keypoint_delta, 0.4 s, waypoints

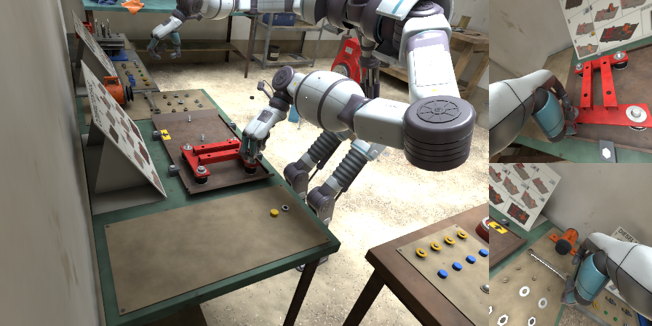R -287 431 1329, -1 100 0, -85 0 -53, 23, tips 24 28 133, 25 88 135, 9 54 93. L 91 544 821, 0 100 0, 58 0 81, 5, tips 24 -39 133, 27 -74 135, 9 -55 81. Base. Camera 608, 7 57 82, 99 -12 0

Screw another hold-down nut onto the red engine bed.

R500500500505501502497501498t500499501i500501500m500500499 L500508500498500495504500504t501497499i501503499m500500500 B501501500
